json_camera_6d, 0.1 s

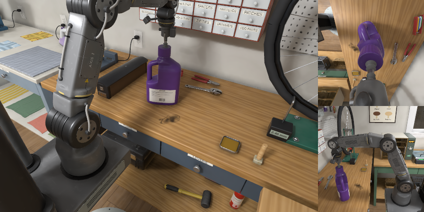R 28 -254 880, -1 79 61, 23 -59 77, 0. Base. Camera 610, 2 -80 -60
{"arm": {"position": [0.028, -0.254, 0.880], "rotation": [-0.972, -0.154, 0.178, 0.235, -0.588, 0.774], "gripper": 0.000}, "base": [0.000, 0.000, 0.000]}

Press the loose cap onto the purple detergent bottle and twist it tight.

{"arm": {"position": [0.028, -0.241, 0.889], "rotation": [-0.759, -0.405, 0.510, 0.651, -0.448, 0.613], "gripper": 0.000}, "base": [0.000, 0.000, 0.000]}
